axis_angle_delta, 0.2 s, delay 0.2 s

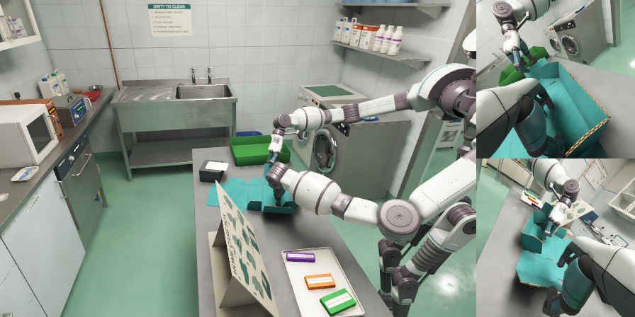R 739 -240 65, 11 12 -99, 30 94 15, 32, tips 27 22 136, 24 95 138, 9 54 93. L 716 6 15, 0 0 -100, 2 100 0, 39, tips 22 -17 145, 22 -99 146, 8 -54 93. Base. Camera 824 1061 843, 7 -87 -50, -100 -9 1

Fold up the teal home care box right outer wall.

right position: 0.1 2.5 3.2; rotation: 0.56 0.58 -0.60 0.5; gripper: 3.0; thumb: 0.0 0.2 0.0; index: 0.0 0.0 0.0; middle: 0.0 0.0 0.0
left position: -0.1 0.1 -1.7; rotation: 0.97 0.18 0.14 1.9; gripper: 4.8; thumb: 0.1 0.2 0.1; index: -0.2 -1.5 0.1; middle: 0.0 0.0 0.0
base: 0.0 0.0 0.0
